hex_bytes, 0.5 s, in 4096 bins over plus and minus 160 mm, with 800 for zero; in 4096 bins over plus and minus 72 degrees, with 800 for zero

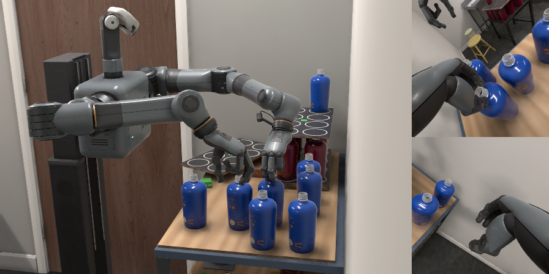R 51 521 1339, 0 100 0, 98 0 -21, 40, tips 17 18 124, 26 75 125, 6 75 124, -13 40 67. L 183 620 1611, 0 100 0, 39 0 92, 16, tips 17 -32 122, 25 -66 124, 6 -64 124, -13 -40 61. Base. Camera 803, -1 29 96, 100 3 0

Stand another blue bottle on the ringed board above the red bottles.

8008008008008008009478008008008008008008008008008008008007FF7FD6FB800800800FC77FE7F37FF8008008008008008007FF7F37DA800800800
